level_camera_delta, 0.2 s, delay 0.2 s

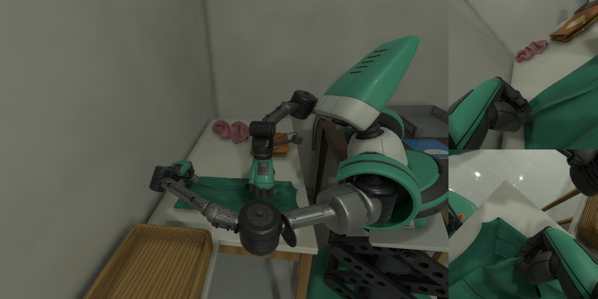R 105 495 589, 8 91 40, -15 41 -90, 0, tips 16 43 122, 21 57 125, 4 54 123, -12 53 122, -28 54 110. L -177 516 712, 8 91 40, -18 41 -89, 0, tips 15 -41 125, 22 -53 126, 4 -50 126, -12 -47 122, -28 -50 109. Base. Camera 553, -4 48 88, 100 9 0

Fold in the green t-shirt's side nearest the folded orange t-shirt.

R499514493501500500500t501510496i500492497m500500500r500501500l500501500 L499506497501500500500t502482493i498513495m501506497r500500500l500500500 B500500500
